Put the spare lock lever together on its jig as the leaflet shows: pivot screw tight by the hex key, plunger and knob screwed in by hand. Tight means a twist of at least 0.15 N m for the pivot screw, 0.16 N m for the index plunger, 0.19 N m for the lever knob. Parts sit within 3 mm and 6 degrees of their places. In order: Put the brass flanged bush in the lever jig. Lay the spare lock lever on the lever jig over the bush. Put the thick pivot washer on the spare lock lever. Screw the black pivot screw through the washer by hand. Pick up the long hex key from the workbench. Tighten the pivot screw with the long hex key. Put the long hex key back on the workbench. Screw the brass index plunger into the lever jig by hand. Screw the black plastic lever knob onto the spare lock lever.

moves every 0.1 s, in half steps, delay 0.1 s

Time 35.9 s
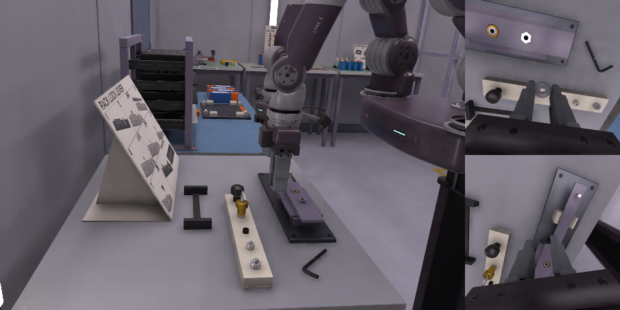C519 R526578492500600499579500561028e558460503 L529581444499600499511499401027e562462438

R455494571501462502500 L545504601
R455494571503462501500e470506539 L539514588e512504534
R452494570503460501500e483502520 L528528566e501522547
R457494563501464502500 L517528543
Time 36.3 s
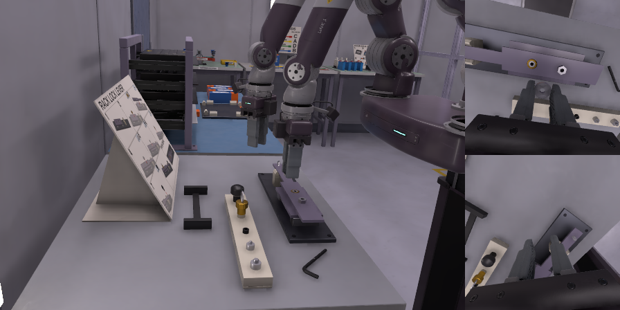C519 R517577508500600499559501581028e554461513 L538582464499600499511499401027e566463450

R463496552500470500500
R477496536500480500500 L504502505
hold
R501498502
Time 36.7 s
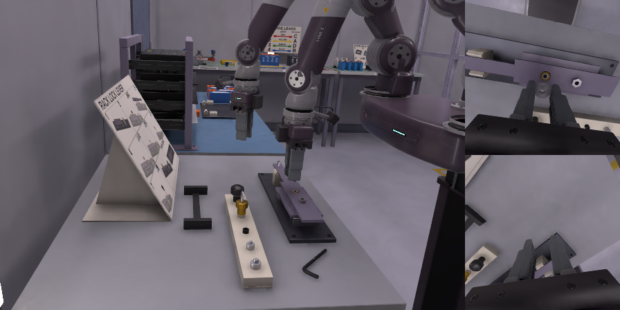C519 R509576520500600499539501592028e551463520 L540586470500600500511500401027e566466455

hold
hold
hold
hold
R500498496 L503500496
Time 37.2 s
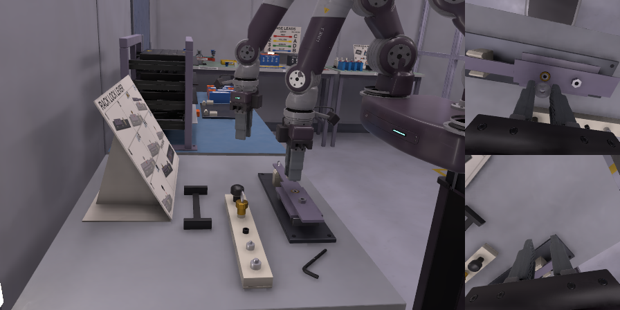C519 R509576520500600499540500592028e551463520 L540586470500600500511500401027e566466455

hold
L501498497
hold
hold
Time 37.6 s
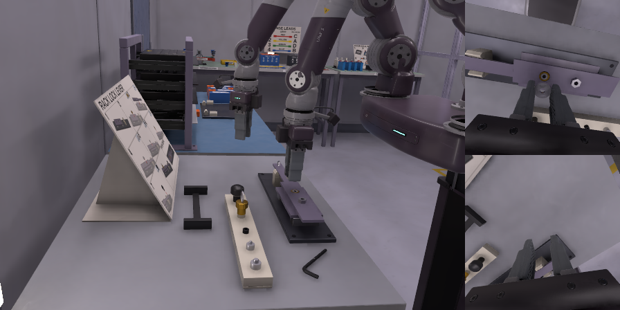C519 R509576519500600500540500592028e550463519 L540586469500600500511500401027e566466455

L508512498
L513524498
L515526499
L513524498
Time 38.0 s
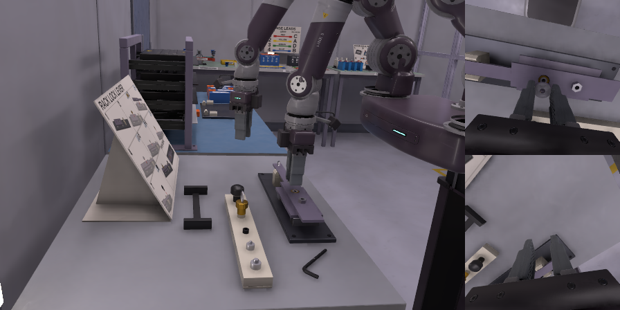C519 R509576519500600500540500592028e550463519 L541590469500600500511500401027e565467456

L508520498
L504514498
L502508499
L502506499
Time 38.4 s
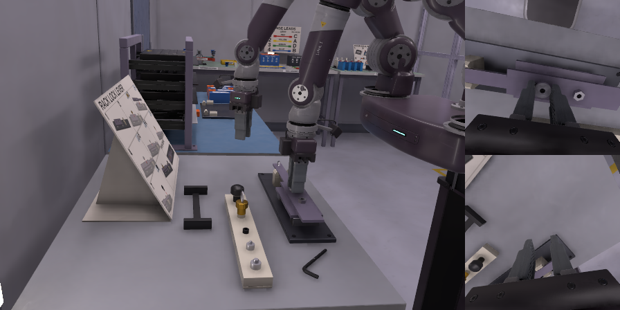C519 R509576519500600500540500592028e550463519 L542594469500600500511500401027e563471457

hold
hold
hold
L504498498500500500514
L504498498500500500508
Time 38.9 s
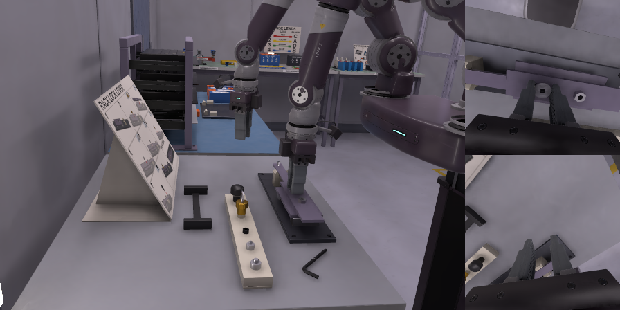C519 R509576519500600499540500592028e550463519 L542595469500600500511500401027e563471457

hold
hold
L502490499
L502472499
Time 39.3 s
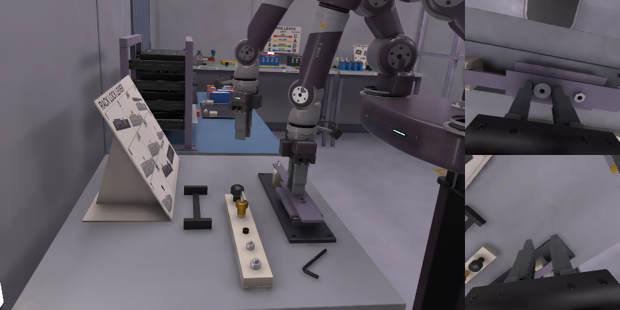C519 R509576519500600499540500592028e550463519 L542594469500600500511500401035e563471457

R505498482501496502500 L503452492500494500525
R505500451501488502500 L504438476500484500500
R506500421500482500500 L506442448500476500500
R507500401500478500500 L507462414500470500500
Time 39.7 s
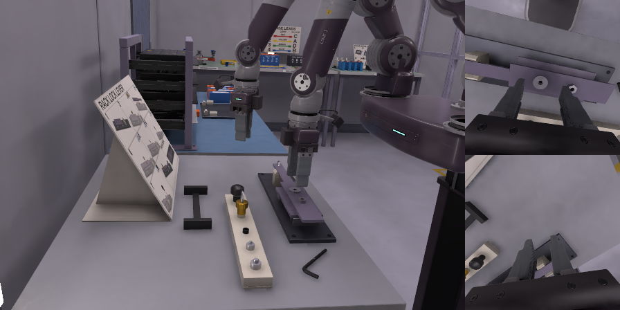C519 R509576515499600500536500593028e551463517 L542586468499600500516500401060e567464454

R507502392500476500500 L507482392499468498500
R506504390500476500500 L506494386499468498500
R506502390500476500500 L506498386500468500500
R508502389497474499500 L507498383498468501500
